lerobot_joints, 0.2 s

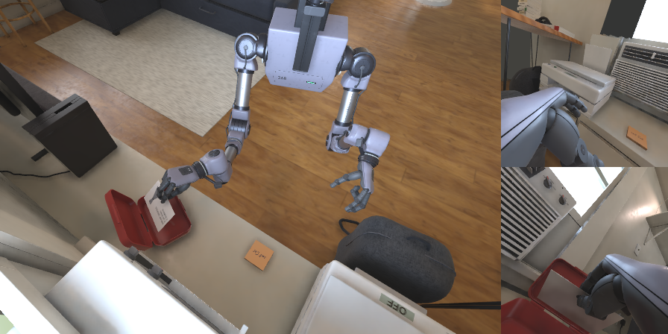R joints 26 -1 82 -74 -44 67, 677 -372 125, 62 -54 -58, 42 -40 82, 0, tips 15 42 123, 21 51 125, 5 52 124, -12 43 55, -28 40 51. L joints 18 3 132 14 -87 57, 549 212 154, 45 -65 -62, -85 -52 -7, 82, tips 14 2 125, 25 -95 126, 5 -95 126, -11 -40 66, -27 -37 60. Torso joints 101. Base. Camera 986 -32 898, -54 -9 -84, -21 98 3
{"right_j1.pos": 26.2, "right_j2.pos": -0.5, "right_j3.pos": 82.0, "right_j4.pos": -73.6, "right_j5.pos": -44.4, "right_j6.pos": 66.8, "right_grip.pos": 0, "right_thumb_x.pos": 14.8, "right_thumb_y.pos": 42.2, "right_thumb_z.pos": 122.9, "right_index_x.pos": 20.8, "right_index_y.pos": 51.4, "right_index_z.pos": 125.4, "right_middle_x.pos": 5.0, "right_middle_y.pos": 51.5, "right_middle_z.pos": 123.8, "right_ring_x.pos": -11.8, "right_ring_y.pos": 42.8, "right_ring_z.pos": 55.4, "right_little_x.pos": -27.7, "right_little_y.pos": 40.1, "right_little_z.pos": 51.0, "left_j1.pos": 18.4, "left_j2.pos": 2.8, "left_j3.pos": 132.0, "left_j4.pos": 13.6, "left_j5.pos": -87.3, "left_j6.pos": 56.7, "left_grip.pos": 85, "left_thumb_x.pos": 14.4, "left_thumb_y.pos": 1.8, "left_thumb_z.pos": 124.5, "left_index_x.pos": 24.9, "left_index_y.pos": -95.1, "left_index_z.pos": 125.9, "left_middle_x.pos": 5.0, "left_middle_y.pos": -95.2, "left_middle_z.pos": 125.7, "left_ring_x.pos": -11.3, "left_ring_y.pos": -40.2, "left_ring_z.pos": 66.1, "left_little_x.pos": -27.0, "left_little_y.pos": -37.5, "left_little_z.pos": 59.7, "t1.pos": 100.5, "forward.pos": 0.0, "left.pos": 0.0, "turn_left.pos": 0.0}

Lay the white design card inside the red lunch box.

{"right_j1.pos": 26.8, "right_j2.pos": 0.8, "right_j3.pos": 77.4, "right_j4.pos": -72.0, "right_j5.pos": -43.2, "right_j6.pos": 69.6, "right_grip.pos": 0, "right_thumb_x.pos": 21.6, "right_thumb_y.pos": 76.3, "right_thumb_z.pos": 102.8, "right_index_x.pos": 18.8, "right_index_y.pos": 25.5, "right_index_z.pos": 110.4, "right_middle_x.pos": 5.0, "right_middle_y.pos": 35.5, "right_middle_z.pos": 113.5, "right_ring_x.pos": -11.6, "right_ring_y.pos": 42.0, "right_ring_z.pos": 55.9, "right_little_x.pos": -27.5, "right_little_y.pos": 40.1, "right_little_z.pos": 50.9, "left_j1.pos": 18.3, "left_j2.pos": 2.8, "left_j3.pos": 132.1, "left_j4.pos": 13.7, "left_j5.pos": -87.4, "left_j6.pos": 56.8, "left_grip.pos": 85, "left_thumb_x.pos": 14.5, "left_thumb_y.pos": 1.8, "left_thumb_z.pos": 124.6, "left_index_x.pos": 24.7, "left_index_y.pos": -95.2, "left_index_z.pos": 125.9, "left_middle_x.pos": 5.0, "left_middle_y.pos": -94.6, "left_middle_z.pos": 125.7, "left_ring_x.pos": -11.3, "left_ring_y.pos": -40.0, "left_ring_z.pos": 66.6, "left_little_x.pos": -27.1, "left_little_y.pos": -37.7, "left_little_z.pos": 60.2, "t1.pos": 100.5, "forward.pos": 0.0, "left.pos": -0.1, "turn_left.pos": 0.0}
